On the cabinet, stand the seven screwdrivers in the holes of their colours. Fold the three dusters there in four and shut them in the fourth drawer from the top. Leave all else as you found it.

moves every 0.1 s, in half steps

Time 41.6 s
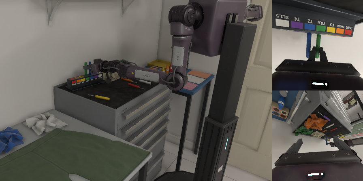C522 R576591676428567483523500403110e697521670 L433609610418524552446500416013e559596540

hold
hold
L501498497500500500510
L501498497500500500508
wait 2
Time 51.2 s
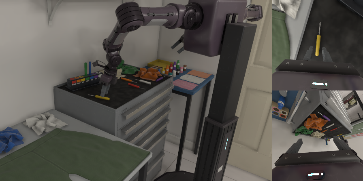C522 R576591676428567483523500403110e697521670 L466632563478597508534500594033e497520499

hold
hold
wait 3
L503498501
hold
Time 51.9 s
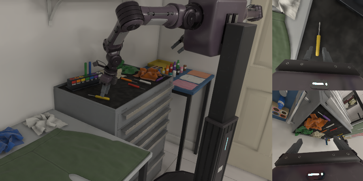C522 R576591676428567483523500403110e697521670 L467632564478597509535500594033e497519499

hold
hold
L504506498
L504514498
L502520499
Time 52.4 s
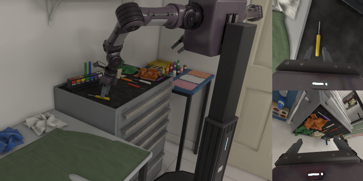C522 R576591676428567483523500403110e697521670 L467634564478597509535500594033e497521499

L502522499
L503518501
L502510499
L502504499
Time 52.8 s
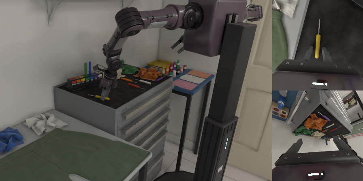C522 R576591676428567483523500403110e697521670 L467638564478597509535500594033e497525499

hold
hold
L502500499500498500467
hold
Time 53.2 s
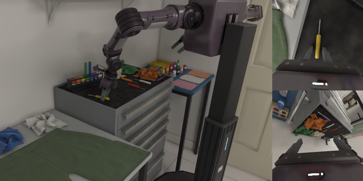C522 R576591676428567483523500403110e697521670 L467638564477597508534500594033e497525499

hold
hold
hold
hold
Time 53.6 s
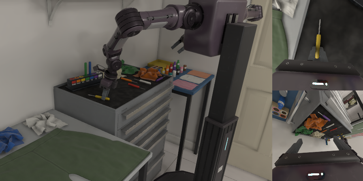C522 R576591676428567483523500403110e697521670 L467638564478597508534500594013e497525499

hold
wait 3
L504470498500498500500
L509446495500494500500
L517456489500482496500
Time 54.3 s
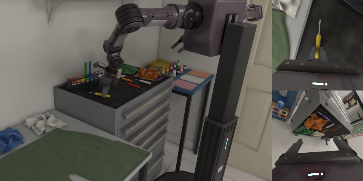C522 R576591676428567483523500403110e697521670 L467632563477597508532500595013e497520499

L524478482499470489500
L523490480498464488500
L523496483498464488500
L519498485499464487500
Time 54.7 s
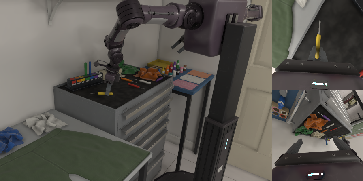C522 R576591676428567483523500403110e697521670 L472629560484599502510499599013e497518499

L518498488499464487500
L518496490500464488500
L517494493501464490500
L513492495503464489500
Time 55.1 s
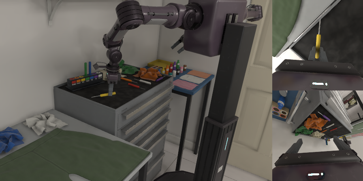C522 R576591676428567483523500403110e697521670 L476629558494600499478500598013e497518499

L510492497505464488500
L506492499505464488500
L505492502505466488500
L503490505506466490500
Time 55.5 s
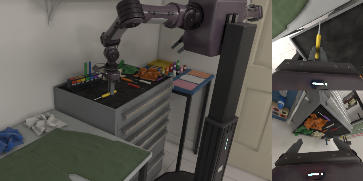C522 R576591676428567483523500403110e697521670 L477627558503600502452499588013e497516499

L502488508506464490500
L499486510508464489500
L495486512509464491500
L493486513510464492500
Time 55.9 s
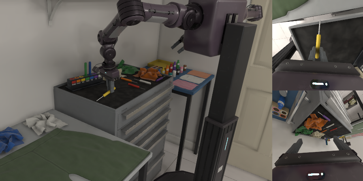C522 R576591676428567483523500403110e697521670 L476625560509599508432500573013e498514499

L493486516510466492500
L487482518511466494500
L484482520511464494500
L483482523511464494500
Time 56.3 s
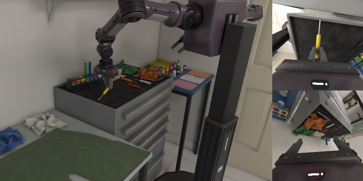C522 R576591676428567483523500403110e697521670 L473621565510597520413499549013e499511498

L482480526511464496500
L478478526511464496500
L476478527513464495500
L474478531515466498500
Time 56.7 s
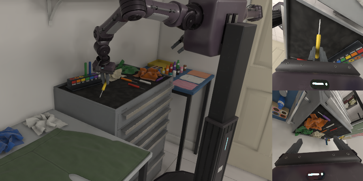C522 R576591676428567483523500403110e697521670 L468617571507595531403500522013e500510497

L472478532518468499500
L474478531520468498500
L472476532521468500500
L472478532523470504500
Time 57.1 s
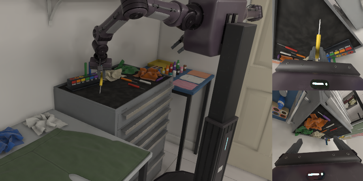C522 R576591676428567483523500403110e697521670 L461612578498589545400499497013e501508496

L472478532525472504500
L473478529528474505500
L472478527528474505500
L472478527526474506500
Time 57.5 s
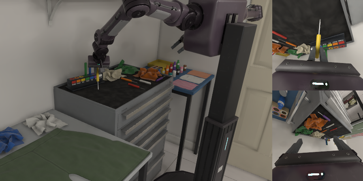C522 R576591676428567483523500403110e697521670 L454608585484578560403499476013e502507495

L472478527525474509500
L472478527525472512500
L471478525523470512500
L471478525522470511500
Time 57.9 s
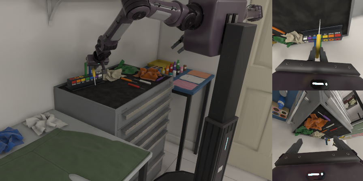C522 R576591676428567483523500403110e697521670 L448604591467566568409498458013e502509495

L471478525522472511500
L470478524521472513500
L469478522519470514500
L469478522516468516500
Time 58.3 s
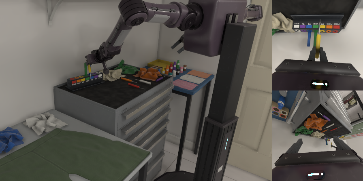C522 R576591676428567483523500403110e697521670 L440599597444549567423499436013e500515496

L469476522516468516500
L469476522517470518500
L467482523515472519500
L470496521514478517500
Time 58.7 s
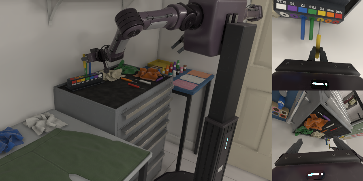C522 R576591676428567483523500403110e697521670 L432594602424532556440499420013e497528500

L476506515513486516500
L488506507
hold
hold
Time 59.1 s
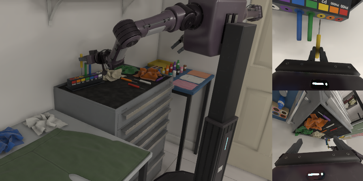C522 R576591676428567483523500403110e697521670 L428595605419524553445500416013e496537504

hold
hold
L500502500
L499504498
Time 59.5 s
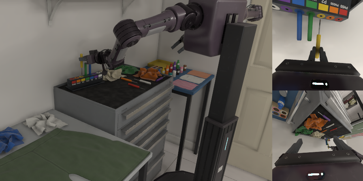C522 R576591676428567483523500403110e697521670 L428596605419524553445500416013e496537504

L499506498
L501508497
L502508499
L502508499
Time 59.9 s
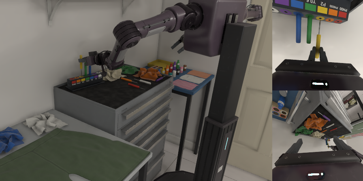C522 R576591676428567483523500403110e697521670 L428598605419524553445500416013e496538504

L502508499
L502508499
L504508498
L504508498
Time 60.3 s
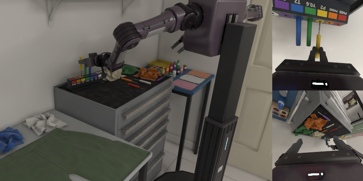C522 R576591676428567483523500403110e697521670 L428600605419524553445500416013e496540505

L504510498
L502510499
L502508499
L502508499
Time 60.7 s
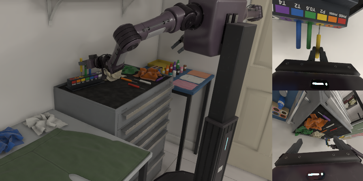C522 R576591676428567483523500403110e697521670 L428602605419524553445500416013e496541506

L504510498
L504510498
L501508497
L501508497
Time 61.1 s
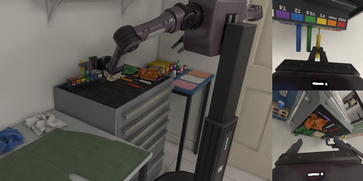C522 R576591676428567483523500403110e697521670 L428605605419524553445500416013e496543506

L502508499
L502508499
L502508499
L504508498
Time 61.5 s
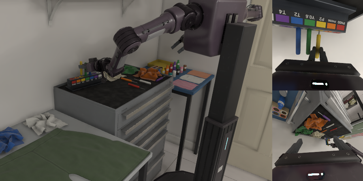C522 R576591676428567483523500403110e697521670 L428607605419524553445500416013e496545507

L504508498
L502508499
L502508499
L502506499
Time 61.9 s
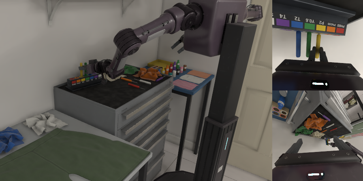C522 R576591676428567483523500403110e697521670 L428609605419524553445500416013e496546508

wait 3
L502498499500500500510
L502498499500500500508
hold
hold
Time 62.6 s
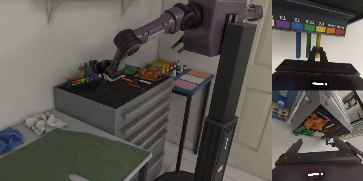C522 R576591676428567483523500403110e697521670 L428610605419524553445500416018e496547508

hold
hold
hold
hold
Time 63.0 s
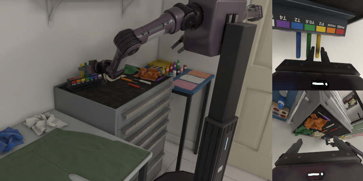C522 R576591676428567483523500403110e697521670 L428610605419524553445500416021e496547508

L517492489
L531488481
L540494485493504492500
L544500494489510483503
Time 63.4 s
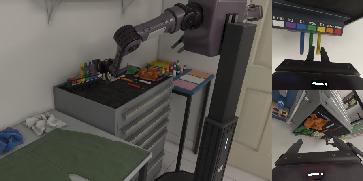C522 R576591676428567483523500403110e697521670 L434608602421529554443500418021e496542505

L541504505486514478500
L535510513482516476505
L529512516479516475500
L530512513478516476506
